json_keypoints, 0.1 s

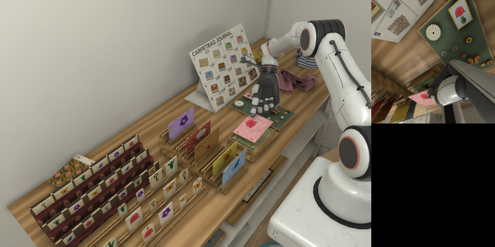R 495 -265 888, -30 94 -19, -9 -22 -97, 0, tips 22 59 176, 24 76 178, 9 64 89, -14 61 79, -31 59 73. Base. Camera 62 594 1634, 53 -55 -65, -74 -67 -3
{"arm": {"points": [530.8, -377.2, 911.2, 495.9, -262.7, 898.1, 494.1, -267.2, 878.7], "thumb": [22.0, 59.3, 175.9], "index": [24.3, 76.4, 177.7], "middle": [8.9, 64.1, 88.6], "ring": [-14.1, 61.0, 79.5], "little": [-31.1, 59.1, 72.6]}, "base": [0.0, 0.0, 0.000]}

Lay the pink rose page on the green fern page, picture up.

{"arm": {"points": [531.1, -377.5, 906.2, 496.3, -263.0, 893.0, 494.5, -267.5, 873.6], "thumb": [26.8, 91.5, 161.8], "index": [29.3, 44.0, 161.1], "middle": [8.9, 64.0, 88.4], "ring": [-14.3, 61.4, 79.1], "little": [-30.4, 58.7, 73.5]}}
